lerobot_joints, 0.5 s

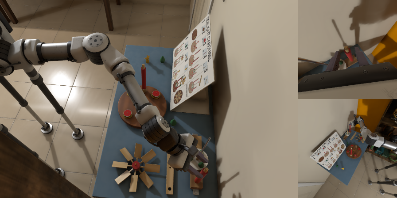R joints -25 94 97 72 -58 -47 127, 1023 -140 200, 75 -13 -64, -17 -99 0, 45. Torso joints 678. Base. Camera 909 -384 940, -15 52 -84, 96 27 0
{"j1.pos": -25.4, "j2.pos": 93.8, "j3.pos": 97.5, "j4.pos": 71.8, "j5.pos": -58.0, "j6.pos": -47.1, "j7.pos": 126.9, "grip.pos": 41, "t1.pos": 677.8, "forward.pos": 0.0, "left.pos": 0.0, "turn_left.pos": 0.0}

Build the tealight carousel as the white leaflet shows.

{"j1.pos": -24.1, "j2.pos": 92.0, "j3.pos": 98.1, "j4.pos": 69.0, "j5.pos": -57.0, "j6.pos": -45.4, "j7.pos": 127.7, "grip.pos": 41, "t1.pos": 677.7, "forward.pos": 0.0, "left.pos": 0.2, "turn_left.pos": 0.0}
